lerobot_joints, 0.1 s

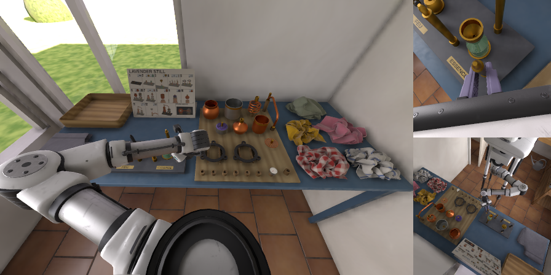R joints -75 99 100 140 -56 -97 56, 626 150 89, 35 52 -78, 84 -54 1, 15. Torso joints 576. Base. Camera 249 2 607, 68 2 -74, 3 -100 0
{"j1.pos": -74.7, "j2.pos": 99.4, "j3.pos": 100.1, "j4.pos": 140.0, "j5.pos": -55.7, "j6.pos": -97.4, "j7.pos": 56.3, "grip.pos": 13, "t1.pos": 575.9, "forward.pos": 0.0, "left.pos": 0.0, "turn_left.pos": 0.0}

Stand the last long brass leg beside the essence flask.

{"j1.pos": -74.8, "j2.pos": 99.3, "j3.pos": 100.3, "j4.pos": 140.0, "j5.pos": -55.6, "j6.pos": -97.2, "j7.pos": 56.3, "grip.pos": 27, "t1.pos": 575.7, "forward.pos": -0.1, "left.pos": -0.2, "turn_left.pos": 0.0}
